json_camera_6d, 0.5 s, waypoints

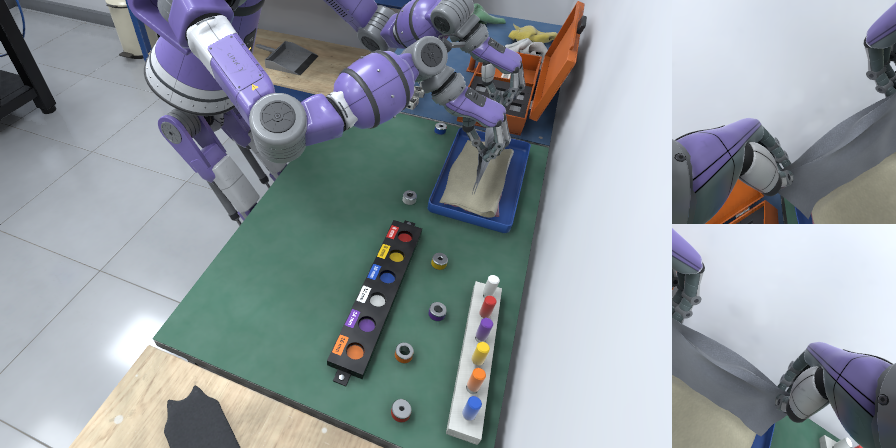R 297 -151 925, 21 73 65, 90 12 -43, 0, tips 16 42 121, 21 57 124, 4 58 124, -13 56 121. L 373 -280 1048, 21 73 65, -90 -12 43, 0, tips 16 -42 123, 21 -57 125, 4 -57 124, -13 -53 122. Base. Camera 731, 0 -68 -73
{"right": {"position": [0.297, -0.151, 0.925], "rotation": [0.389, -0.673, 0.629, 0.896, 0.119, -0.427], "gripper": 0.000, "thumb": [0.016, 0.042, 0.121], "index": [0.021, 0.057, 0.124], "middle": [0.004, 0.058, 0.124], "ring": [-0.013, 0.056, 0.121]}, "left": {"position": [0.373, -0.280, 1.048], "rotation": [-0.392, 0.668, -0.632, -0.895, -0.120, 0.429], "gripper": 0.000, "thumb": [0.016, -0.042, 0.123], "index": [0.021, -0.057, 0.125], "middle": [0.004, -0.057, 0.124], "ring": [-0.013, -0.053, 0.122]}, "base": [0.000, 0.000, 0.000]}

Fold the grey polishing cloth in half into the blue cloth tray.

{"right": {"position": [0.338, -0.135, 0.916], "rotation": [0.390, -0.672, 0.630, 0.895, 0.115, -0.432], "gripper": 0.000, "thumb": [0.016, 0.044, 0.121], "index": [0.021, 0.056, 0.123], "middle": [0.004, 0.058, 0.124], "ring": [-0.013, 0.057, 0.121]}, "left": {"position": [0.414, -0.264, 1.038], "rotation": [-0.391, 0.671, -0.629, -0.894, -0.114, 0.434], "gripper": 0.000, "thumb": [0.016, -0.048, 0.121], "index": [0.020, -0.051, 0.123], "middle": [0.004, -0.057, 0.124], "ring": [-0.013, -0.053, 0.122]}, "base": [0.000, 0.000, 0.000]}
